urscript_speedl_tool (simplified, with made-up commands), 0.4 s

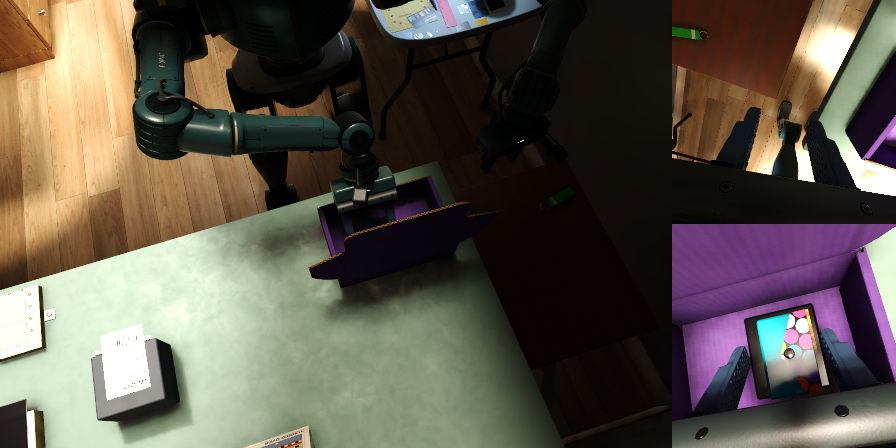R 18 892 360, 15 84 -53, -96 0 -26, 68. L 261 842 479, 0 100 1, -91 0 -41, 45. Base. Camera 1259, -5 92 39, 100 6 0

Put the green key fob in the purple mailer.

right: speedl(in_tool([-0.056, 0.001, -0.165, 0.00, 0.00, 0.00]), a=5)
right: rq_move(98)
left: speedl(in_tool([-0.016, -0.135, 0.181, 0.00, 0.01, -0.90]), a=5)
left: rq_move(126)
set_base([0.000, 0.000, 0.000])
